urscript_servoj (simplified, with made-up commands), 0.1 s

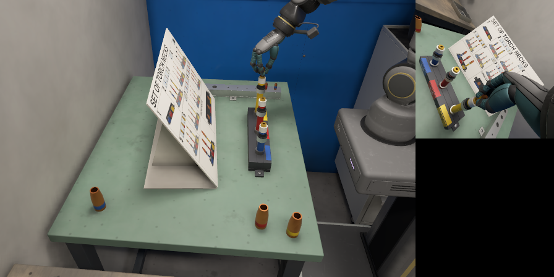R joints 47 -5 19 122 42 45 -76, 421 -89 190, -1 -1 -100, 93 38 -1, 1, tips 12 32 104, 21 44 105, 5 47 105. Torso joints 569. Base. Camera 506 747 627, 7 -76 -64, -100 -9 0
servoj([0.8171, -0.0856, 0.3257, 2.1353, 0.7375, 0.7891, -1.3273])
rq_move(252)
set_thumb([0.012, 0.032, 0.104])
set_index([0.021, 0.044, 0.105])
set_middle([0.005, 0.047, 0.105])
set_torso([0.569])
set_base([0.000, 0.000, 0.0000])

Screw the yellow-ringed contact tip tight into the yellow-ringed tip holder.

servoj([0.9504, -0.2766, 0.5887, 2.2784, 0.4835, 0.4886, -0.4824])
rq_move(254)
set_thumb([0.014, 0.041, 0.100])
set_index([0.019, 0.039, 0.103])
set_middle([0.004, 0.042, 0.103])
